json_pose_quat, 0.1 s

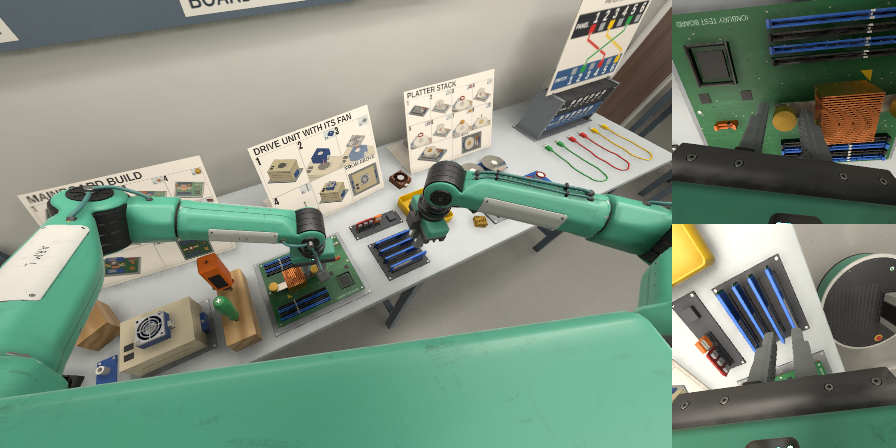R 467 -270 1001, 1 0 -100, -100 -5 -1, 18. L 465 7 899, 0 0 -100, -5 100 0, 33. Base. Camera 128 -11 1581, 58 -7 -81, -13 -99 0
{"right": {"position": [0.467, -0.270, 1.001], "rotation": [0.004, -0.725, 0.689, -0.003], "gripper": 0.018}, "left": {"position": [0.465, 0.007, 0.899], "rotation": [0.000, 0.023, -1.000, 0.002], "gripper": 0.033}, "base": [0.000, 0.000, 0.000]}

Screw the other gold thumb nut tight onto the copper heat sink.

{"left": {"position": [0.465, 0.007, 0.898], "rotation": [0.000, 0.256, -0.967, 0.001]}}
